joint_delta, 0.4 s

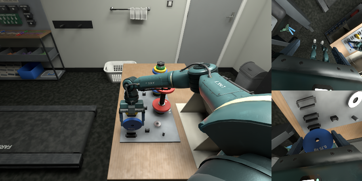R joints 70 47 -96 73 -80 77 59, 455 -291 98, -28 18 -94, -58 -81 2, 95. L joints 126 23 -115 62 123 -97 34, 547 179 496, 0 0 -100, 0 -100 0, 110. Torso joints 497. Base. Head -36 39. Camera 99 -51 657, 63 -46 -63, -59 -81 0

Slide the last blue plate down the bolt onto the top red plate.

R633599470713303557670490 L500502500504499503501500 T501 B500500500
